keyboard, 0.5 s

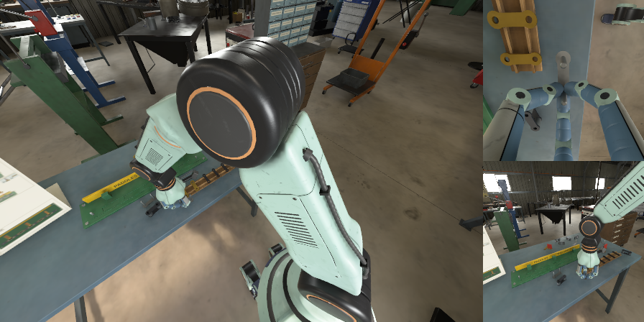R -233 581 252, -1 100 0, 13 0 -99, 3, tips 0 -9 146, 8 5 146, -8 5 145. Base. Head -28 52. Camera 643, 0 79 62, 100 0 0

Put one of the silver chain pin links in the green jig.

> r34 x3 index -1 -1 -1 middle 1 0 -1
